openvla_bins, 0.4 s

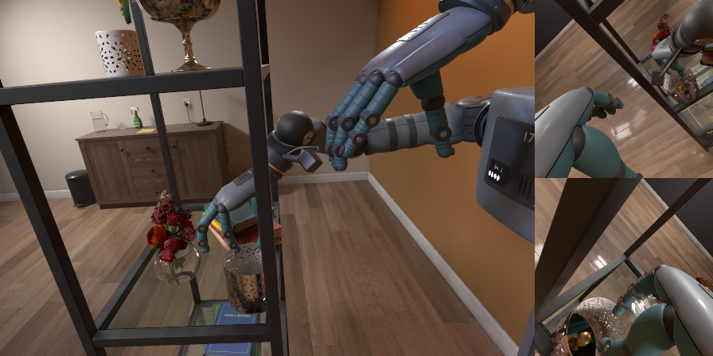R -48 116 523, -1 94 34, -95 10 -29, 55, tips 21 11 125, 21 55 126, 4 106 125, -13 107 122, -28 104 102. L 136 -30 326, 8 93 37, 100 -6 -5, 96, tips 15 12 123, 21 -106 124, 4 -106 125, -13 -107 122, -28 -104 102. Camera 410, -8 -93 -36

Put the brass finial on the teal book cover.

130 147 136 128 126 127 145 128 128 128 128 128 128 128 128 128 128 128 128 128 128 128 128 128 128 128 128 128 255 128 128 128 128 128 128 128 128 128 128 128 128 128 128 128
